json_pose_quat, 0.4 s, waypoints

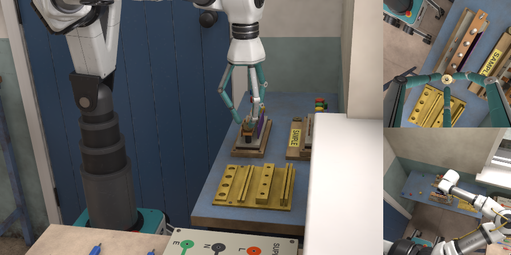R 493 -196 89, 0 0 -100, 100 -3 0, 28, tips 0 -20 199, 18 10 199, -18 10 199. Base. Camera 668 -1287 569, -25 88 -41, 97 25 -7
{"arm": {"position": [0.493, -0.196, 0.089], "rotation": [0.001, 0.718, 0.696, 0.001], "gripper": 0.028, "thumb": [0.000, -0.020, 0.199], "index": [0.018, 0.010, 0.199], "middle": [-0.018, 0.010, 0.199]}, "base": [0.000, 0.000, 0.000]}

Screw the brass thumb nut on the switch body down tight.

{"arm": {"position": [0.492, -0.196, 0.089], "rotation": [-0.001, 0.303, 0.953, 0.002], "gripper": 0.027, "middle": [-0.017, 0.011, 0.200]}}
